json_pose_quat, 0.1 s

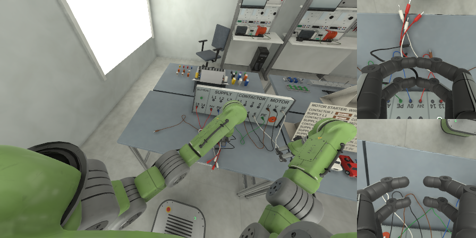R 479 -459 1054, -1 0 -100, -19 98 0, 19, tips 18 -18 131, 18 18 130, -18 18 130, -18 -17 130. L 499 -108 1078, 15 0 -99, 0 100 0, 0, tips 19 5 132, 18 -6 132, -18 -7 133, -18 6 132. Base. Head 14 50. Camera 108 17 1660, 62 16 -77, 25 -97 0
{"right": {"position": [0.479, -0.459, 1.054], "rotation": [0.002, 0.096, -0.995, -0.001], "gripper": 0.019, "thumb": [0.018, -0.018, 0.131], "index": [0.018, 0.018, 0.130], "middle": [-0.018, 0.018, 0.130], "ring": [-0.018, -0.017, 0.130]}, "left": {"position": [0.499, -0.108, 1.078], "rotation": [0.074, 0.001, 0.997, 0.002], "gripper": 0.000, "thumb": [0.019, 0.005, 0.132], "index": [0.018, -0.006, 0.132], "middle": [-0.018, -0.007, 0.133], "ring": [-0.018, 0.006, 0.132]}, "base": [0.000, 0.000, 0.000], "head": [0.252, 0.875]}

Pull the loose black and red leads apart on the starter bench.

{"right": {"position": [0.478, -0.459, 1.054], "gripper": 0.020, "index": [0.018, 0.019, 0.131], "middle": [-0.018, 0.019, 0.130]}, "left": {"position": [0.499, -0.064, 1.038], "rotation": [0.033, -0.003, 0.999, 0.003], "thumb": [0.019, -0.007, 0.124], "index": [0.018, 0.012, 0.120], "middle": [-0.018, 0.011, 0.120], "ring": [-0.018, -0.011, 0.120]}}
